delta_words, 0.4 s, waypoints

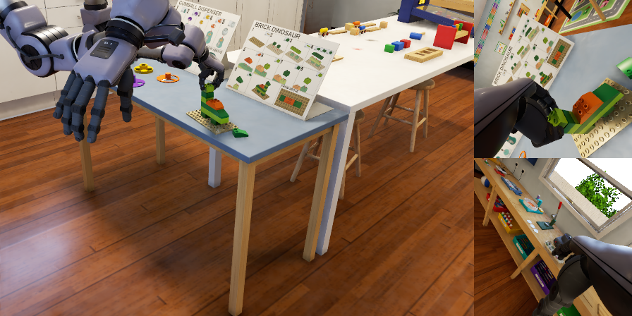R -195 331 684, -9 99 -11, -34 -13 -93, 96, tips 15 -12 123, 26 105 124, 5 106 125, -16 106 122, -40 102 103. L -63 555 1490, -19 94 29, -83 1 -56, 26, tips 15 -24 124, 22 -65 125, 5 -65 125, -12 -42 56, -28 -40 51. Base. Camera 677, 3 49 87, 100 -6 0

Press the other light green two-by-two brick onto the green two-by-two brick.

R right 0t500500500 L left 1 down 11 away 1 tipaway 0 close 15t502476492i499512497m500513495r500500500l500500500 B500500500
